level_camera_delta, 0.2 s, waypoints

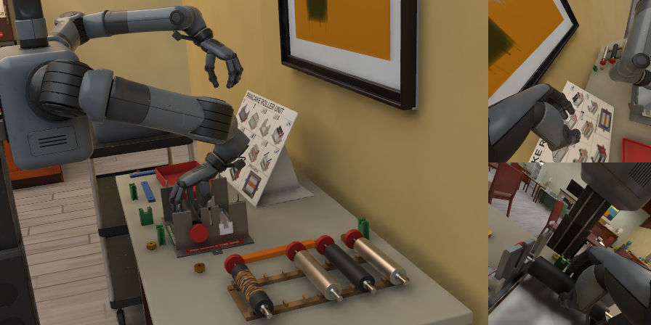R -191 609 1499, -19 97 -12, -93 -22 -29, 32, tips 17 22 123, 26 70 125, 6 70 125, -15 70 121. L -88 325 1808, 0 100 -1, -92 0 40, 29, tips 17 -24 123, 26 -70 124, 6 -70 125, -15 -70 121. Base. Camera 666, -2 31 95, 100 8 0

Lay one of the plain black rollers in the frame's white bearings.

R500499500500500500485t501517495i500491498m500494498r499499500 L500500499500500500501t500501500i500500500m500501500r500500500 B500500500
